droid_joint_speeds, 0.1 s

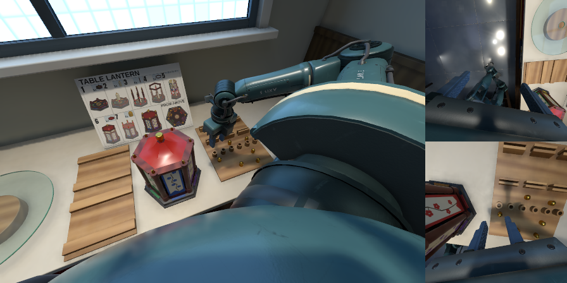R joints 77 88 -98 122 -107 67 43, 347 -391 909, 12 -1 -99, -11 -99 -1, 38. L joints 145 77 -111 122 -61 112 -87, 299 332 1200, -1 0 -100, 70 -71 0, 110. Torso joints 446. Base. Head -49 48. Camera 81 -60 1373, 44 -51 -74, -76 -66 0

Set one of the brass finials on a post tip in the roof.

[-0.17, -0.18, -0.08, -0.23, -0.04, -0.09, 0.55, 0.66, 0.00, 0.00, 0.00, 0.00, 0.00, 0.00, 0.00, 0.00, 0.000, 0.000, 0.000, 0.00, 0.00, 0.00]
